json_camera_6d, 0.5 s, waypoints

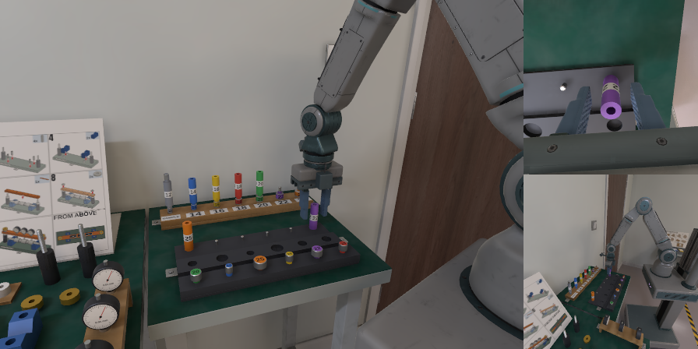R 126 91 754, -1 94 35, 95 -10 30, 42. Base. Camera 392, 1 -94 -35
{"arm": {"position": [0.126, 0.091, 0.754], "rotation": [-0.322, -0.333, 0.886, 0.947, -0.104, 0.304], "gripper": 0.042}, "base": [0.000, 0.000, 0.000]}

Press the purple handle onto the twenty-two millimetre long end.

{"arm": {"position": [0.127, 0.087, 0.753], "rotation": [-0.322, -0.336, 0.885, 0.947, -0.102, 0.305], "gripper": 0.000}, "base": [0.000, 0.000, 0.000]}
